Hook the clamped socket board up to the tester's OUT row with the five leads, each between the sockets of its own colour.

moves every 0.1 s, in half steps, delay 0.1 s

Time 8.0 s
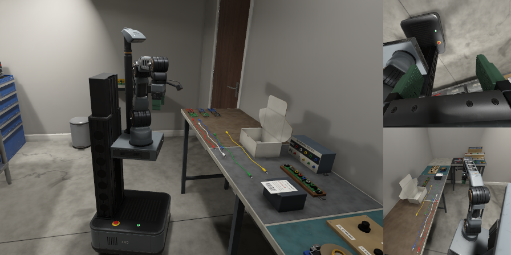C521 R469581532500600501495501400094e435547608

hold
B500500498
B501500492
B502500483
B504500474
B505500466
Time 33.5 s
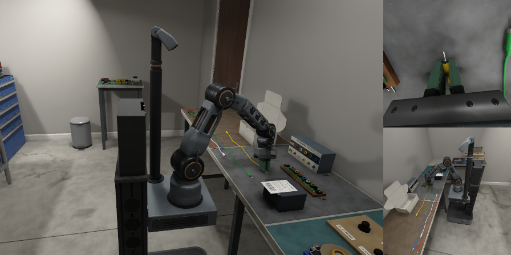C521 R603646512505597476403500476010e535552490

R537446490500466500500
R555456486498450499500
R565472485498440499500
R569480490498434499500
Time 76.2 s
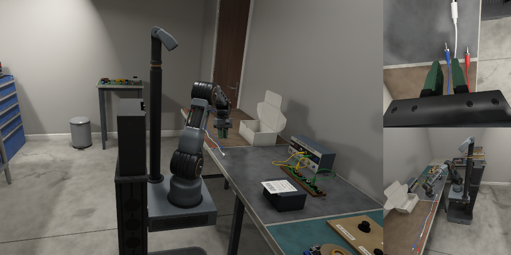C521 R557635571507597476405500470018e522555510

hold
hold
R503512486500502500500
R509526471500504500500
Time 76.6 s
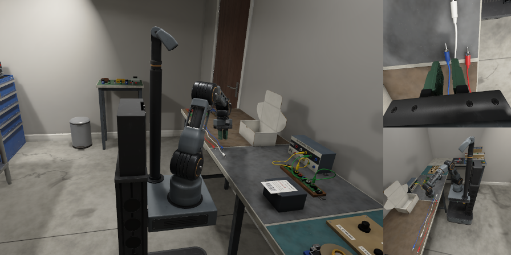C521 R557636570507597477404500471018e522555510

R516536458500506500500
R516538457500506500500
R514536462500506500500
R510530469500506500500
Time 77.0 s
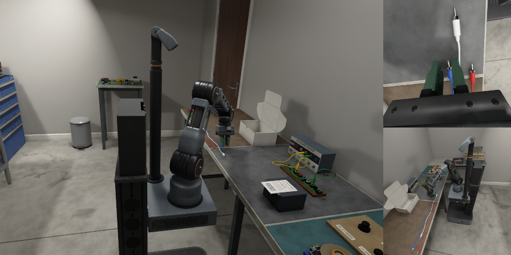C521 R560643562506597476403499475018e523554507

R505526482
R501522494
R498516508
R495508518
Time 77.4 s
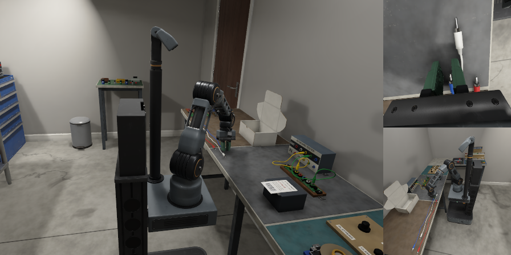C521 R561648560505597476403500477018e524555508

R491504525
R489500528
R490498531
R492500532
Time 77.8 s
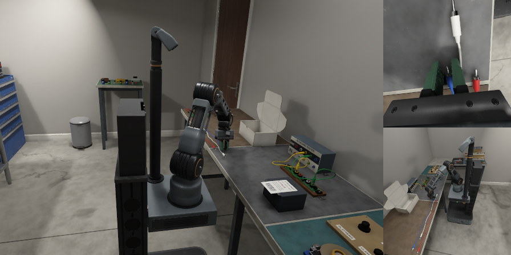C521 R559648566505597476403500477018e524557511

R494502528
R496502520
R497500510
hold
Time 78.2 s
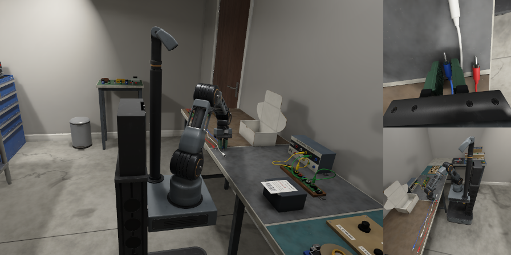C521 R558648570505597476403500476018e525558514

R500500500
R500500500500500500482
hold
hold
hold
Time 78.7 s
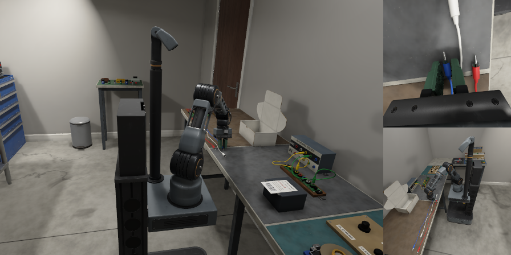C521 R558648570505597476403500476011e525558514

hold
hold
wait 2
R501478498
R506454497500498500500
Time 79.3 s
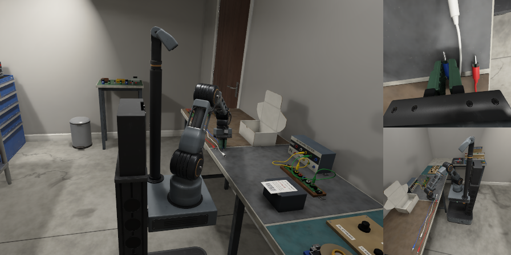C521 R558647570505597476403500476010e524558514

R530442482503486499500
R556448464500472500500
R580462448500460500500
R593474441500454500500
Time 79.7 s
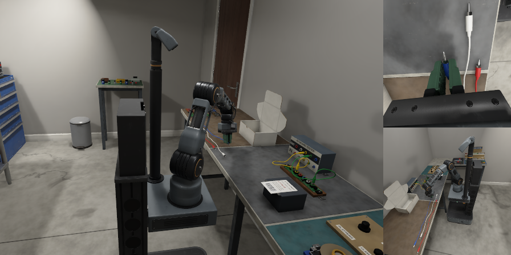C521 R568637564509597478408500460010e525555507

R599482438499452497500
R600482436499450497500
R600484436498448499500
R600484436500450500500
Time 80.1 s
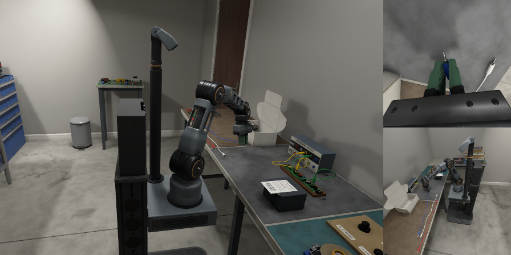C521 R589633551516597483428500430010e528553500

R599484438500450500500
R599484438499450497500
R599486438499450497500
R598486439498450499500
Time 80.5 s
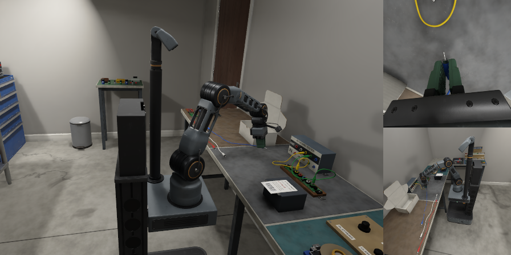C521 R609630538521597490457500410010e534553495

R599486438500450500500
R597488438500450500500
R598488437498448499500
R597488438498450499500
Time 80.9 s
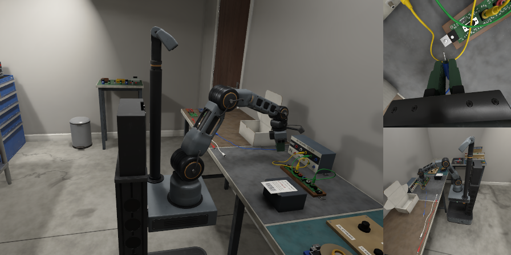C521 R630627525522597498492500400010e543557492

R595490442500452500500
R587498449500458500500
R572516468499470497500
R558532486499482497500
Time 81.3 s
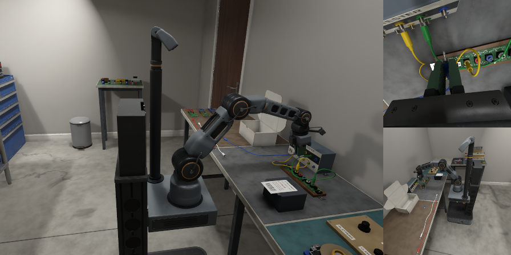C521 R648627515522598505521500402010e556564490

R541536499
R528530503500498500500
R514518503
hold
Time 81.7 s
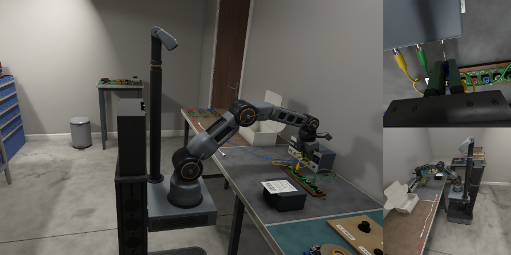C521 R654634515522597506524500403010e562570491

hold
hold
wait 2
R506498501
R514498503
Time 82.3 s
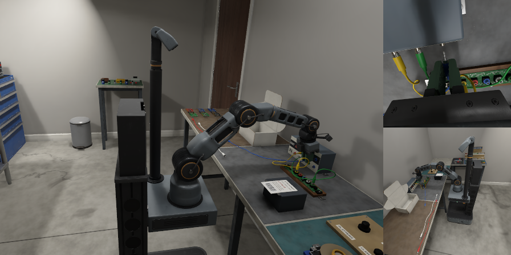C521 R654634515522597506524500403010e562571491

R514498503500498500500
R511500501
R509498500
R508500502
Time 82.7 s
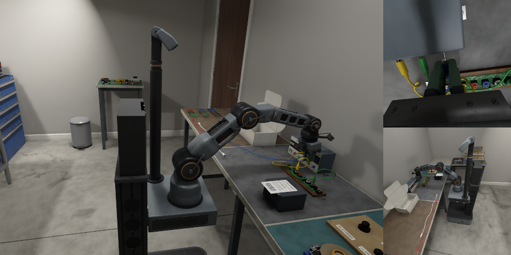C521 R657633515522597506525500403010e565573491

hold
R504500502
hold
hold
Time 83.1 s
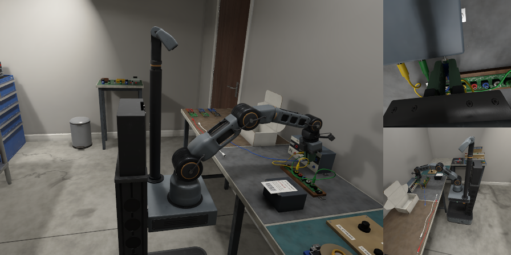C521 R657633516522597506525500403010e565574491

R508500502
R514500503
R518502505
R520502506
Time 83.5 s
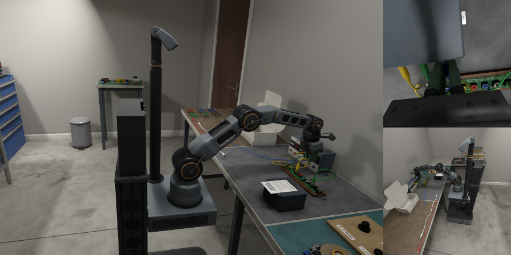C521 R659633516521598506525500403010e567576492

R524502506
R523502508
hold
R520502506501500494500
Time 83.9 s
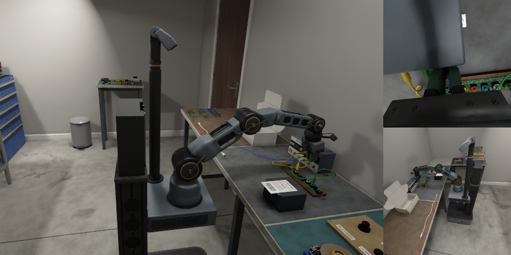C521 R660633516519598505525500403010e569579492

hold
hold
R508500502
R500500500503500495510
R497500501502500496508
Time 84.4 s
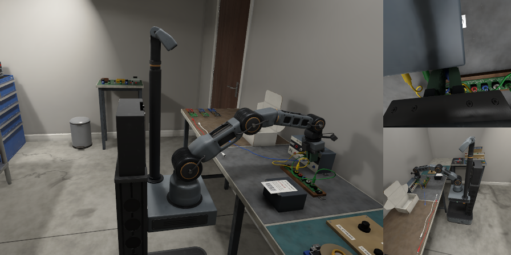C521 R660633516521598505524500403010e568577492

hold
hold
R498498499
R495482497
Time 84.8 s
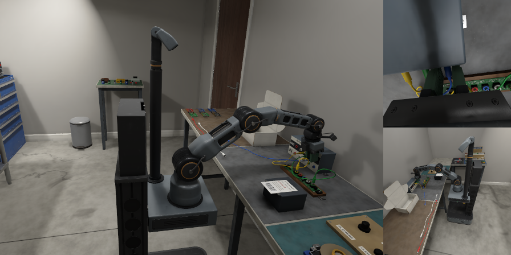C521 R660633516522597506524500403018e567577492

R488462496
R475446496501498498500
R459442501500494500506
R440456527500478500500
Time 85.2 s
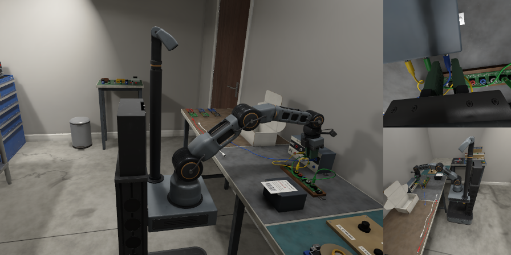C521 R656625516522597506525500403018e562570491

R425480555500462500500
R416498575498450499500
R418504581498446499500
R419508584500446500500
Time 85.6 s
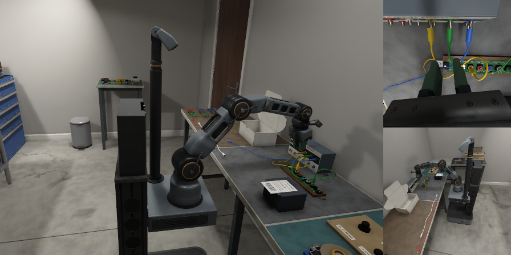C521 R641621527520597512551500414024e550561493

R420510582502446501500
R420508582502446501500
R420508582499446502500
R420508582500446500500
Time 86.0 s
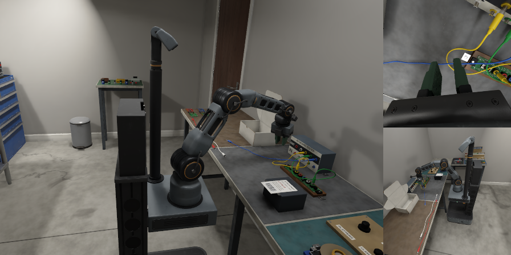C521 R624623545514597519580500440024e543558496

R418508581500446500500
R418508581500448500500
R420510582500448500500
R420510582502446501500
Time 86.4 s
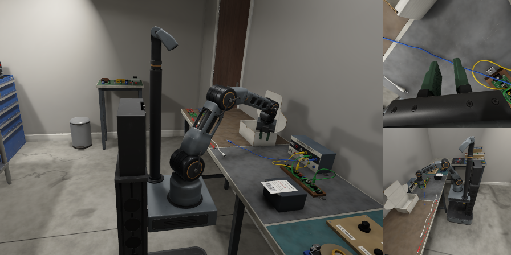C521 R607625561506597522597499475024e538556500

R419508579502446501500
R419508579500446500500
R419508579500446500500
R418510581499446502500
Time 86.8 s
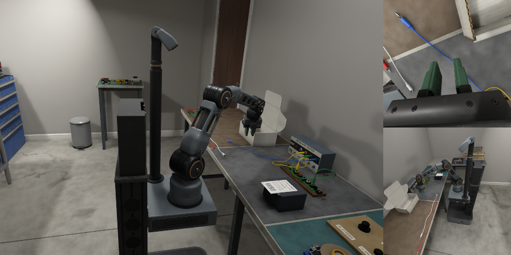C521 R590627578497597523599499514024e535558507

R420510577502448501500
R429516569502454501500
R443524556502462501500
R467532532500478500500
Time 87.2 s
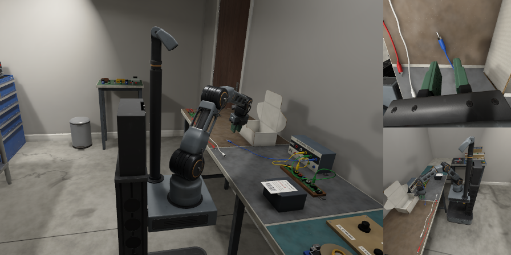C521 R574630593489597521588500548024e533562515

R486534513500490500500
R497520501
hold
hold
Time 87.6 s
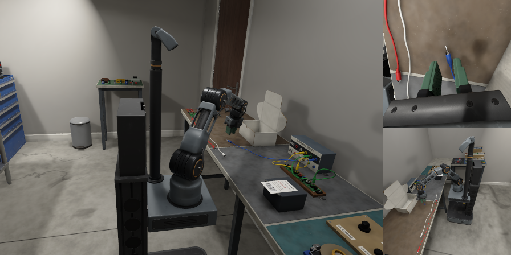C521 R571635596487597520584500554024e534563517

hold
R503518499500498500500
R503534499500494500500
R504546497500492500500
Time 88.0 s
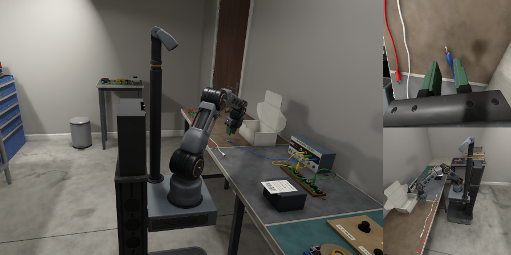C521 R571637596487597520584500555024e534564518

R504546497500492500500
R502540496
R501528498500498500500
R500520500
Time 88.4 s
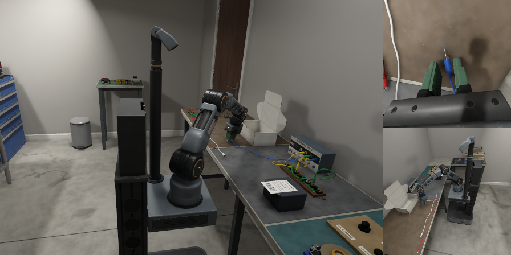C521 R572646596486597519581500559024e536566520

R500518500
hold
R500502500
R500500500500500500476
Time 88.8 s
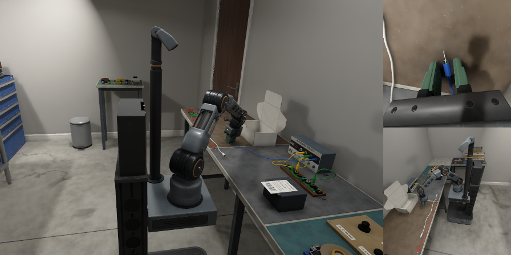C521 R572649596486597519581500559024e536567520

hold
hold
hold
hold
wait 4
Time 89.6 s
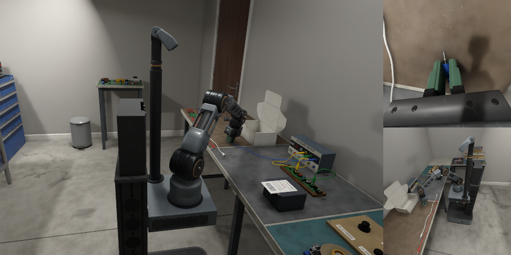C521 R572649596486597519581500559010e536567520

hold
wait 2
R500478500
R503456495498498499500
R509436475489494492500
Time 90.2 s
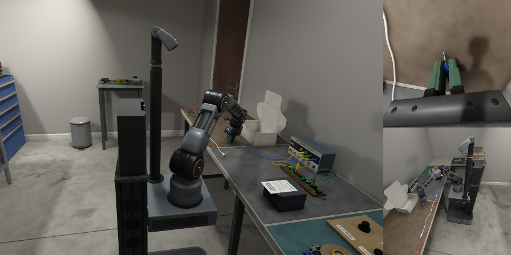C521 R572644595486597519581500559010e535565519

R515432451477490483500
R522432425463486471500
R530440407455482462500
R534442398453482457500
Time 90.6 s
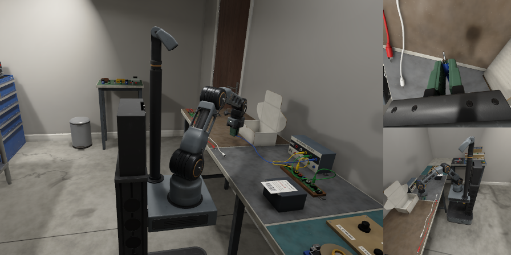C521 R576631582503600496574500567010e531560514

R536440395454480455500
R535438396453480452500
R537438397454480450500
R538440400459480450500
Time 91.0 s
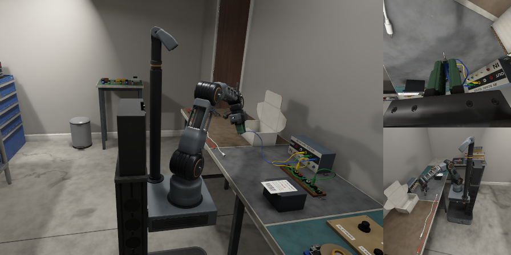C521 R584619560538587469564500577010e524553505

R542442400462480452500
R552448403467482455500
R565458405473482458500
R575472411478482465500
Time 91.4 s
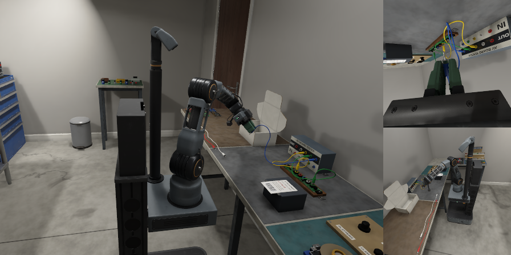C521 R595608541567562459553500585010e518549493

R581480416483482473500
R585492423488484480500
R587500427492486485500
R589510427494486486500
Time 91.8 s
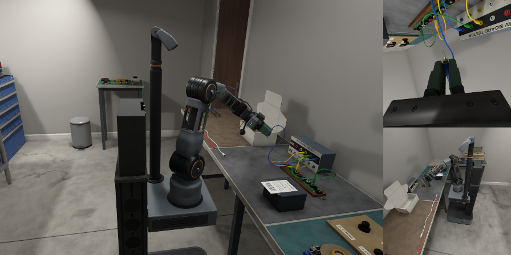C521 R612606524580547463542500591010e518548487

R587516427494484486500
R583524422492482485500
R577530421492480485500
R568540421495478484500
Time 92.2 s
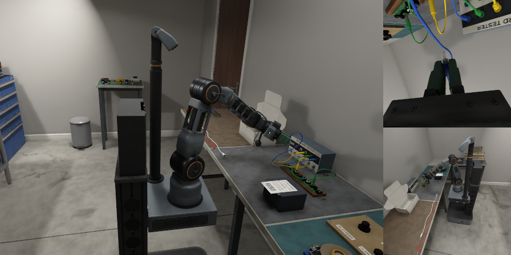C521 R629610509588537471531500595010e522548485

R559550420495478484500
R550556425496480486500
R540560438497482489500
R527562458499488493500
